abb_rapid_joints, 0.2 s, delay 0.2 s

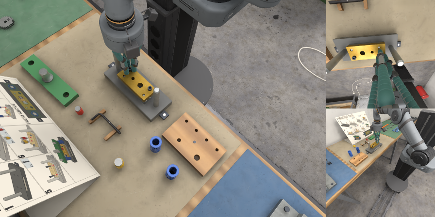R joints -14 120 50 51 -29 96 -83, 78 -419 948, 1 1 -100, -79 -61 -1, 12. Torso joints 716. Base. Camera 405 -645 1564, -24 31 -92, 71 70 5
MoveAbsJ [-13.6,120.1,49.8,50.9,-28.7,95.7,-83.3], vmax, fine, tool0;
g_MoveTo 11.9;
Set_torso [716.0];
Set_base [0.0,0.0,0.0];

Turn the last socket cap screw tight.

MoveAbsJ [-16.6,122.8,51.9,46.7,-29.4,98.0,-33.2], vmax, fine, tool0;
g_MoveTo 0.0;
Set_torso [717.0];
